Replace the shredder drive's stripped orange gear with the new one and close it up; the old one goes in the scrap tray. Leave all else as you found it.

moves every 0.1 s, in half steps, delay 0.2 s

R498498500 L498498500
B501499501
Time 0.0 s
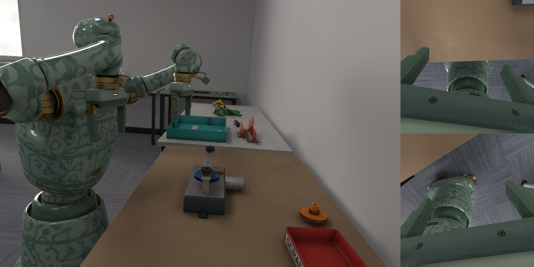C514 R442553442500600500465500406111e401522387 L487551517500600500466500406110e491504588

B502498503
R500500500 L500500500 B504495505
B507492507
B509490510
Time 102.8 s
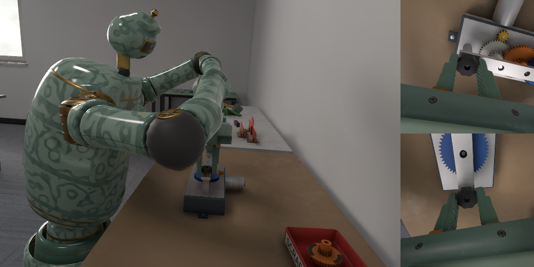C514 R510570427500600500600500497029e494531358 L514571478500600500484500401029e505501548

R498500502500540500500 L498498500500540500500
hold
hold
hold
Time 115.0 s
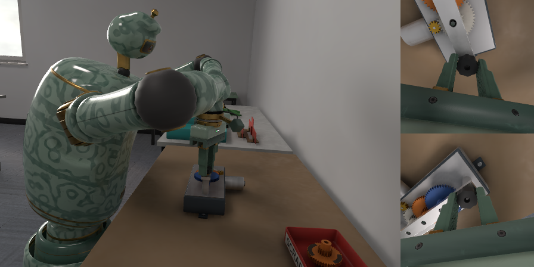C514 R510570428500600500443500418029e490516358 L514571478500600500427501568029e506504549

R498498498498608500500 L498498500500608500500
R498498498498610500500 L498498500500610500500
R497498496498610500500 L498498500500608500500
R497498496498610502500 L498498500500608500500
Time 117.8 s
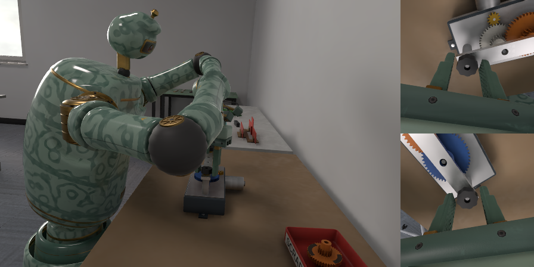C514 R510570427500600500590499457039e495534359 L514571478500600500445500416039e505501549

R498498500500454500500 L498500500500456500500
R498498500500414500500 L500498500500414500500e497494496
R500498500500394500500 L500498500500394500500
R500498498500390502500 L498498500500390500500
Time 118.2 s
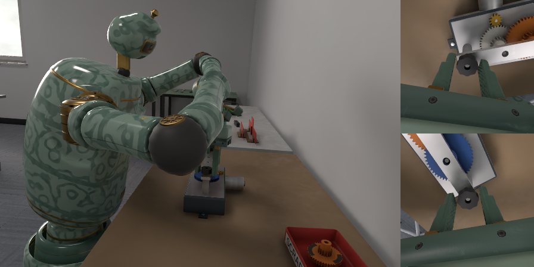C514 R510570428500600500596500471037e495533359 L514571478500600500457500410036e505502549

R500498500500390502500 L498498500500390500500
R498500500502392500500 L498498500500390500500
R498500500502392500500 L498500500500392500500
R498498500500390500500 L498500500500390500500
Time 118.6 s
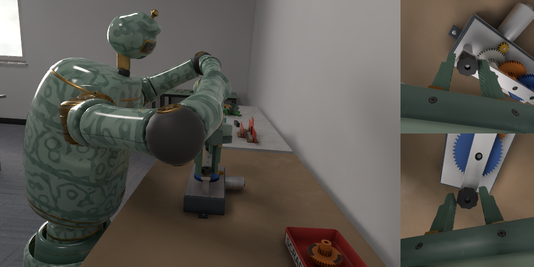C514 R510570427500600500587501549037e494529358 L514571478500600500536500407036e505501548

R498498500500390500500e494476499 L500498500500390500500
R498498500502390500500 L500498500500390498500
R500498500502392500500 L498498500500392498500
R500500500500392500500 L498500500500392500500e498496500
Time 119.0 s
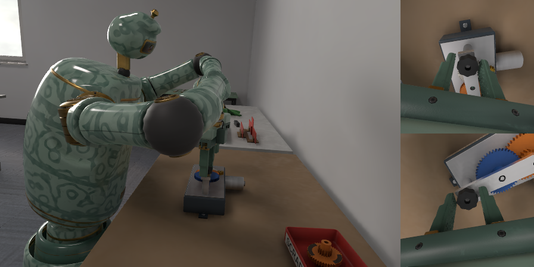C514 R510571428500600500523501597037e493525358 L514571478499600500593500464036e506502548

R500498500500392500500 L500500500500392500500
R498498500502390500500 L500498498500390500500
R498500500502390500500 L498498500500390500500
R500498500500390500500 L500498500500392500500
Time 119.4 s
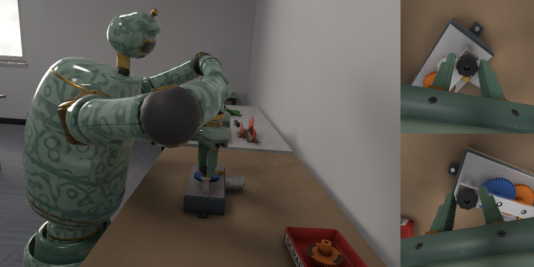C514 R510570428500600500444500583037e492521358 L514571478500600500590500543036e505501549

R498498500500392500500 L498498500500392500500
R498498500502392500500 L498500500500392500500
R498498498502390500500 L498500500502390500500
R498498500500392500500 L498500500502392500500e500498498
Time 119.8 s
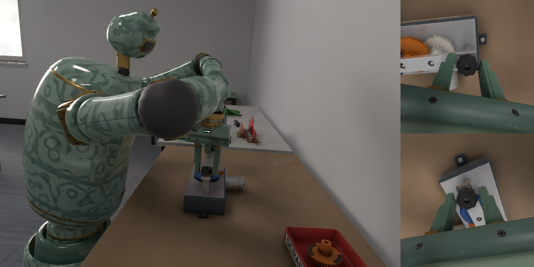C514 R510570428500600500401500516037e491519358 L514571478500600499530501596036e506503549

R500500500500392500500 L498498500500392500500
R500500500500392500500 L498498500500390500500
R498498500500392500500 L500500500500390500500
R498498500500392500500 L500500500500394500500
